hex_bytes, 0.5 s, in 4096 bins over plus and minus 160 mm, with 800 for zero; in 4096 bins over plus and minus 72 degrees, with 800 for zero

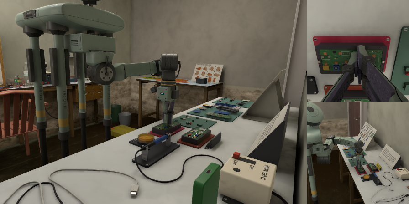R 66 251 820, 1 100 0, 59 0 80, 0. Base. Camera 289, 1 21 98, 100 -3 0

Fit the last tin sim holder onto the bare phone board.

7F07FB73D7FE7ED800FFF800800800
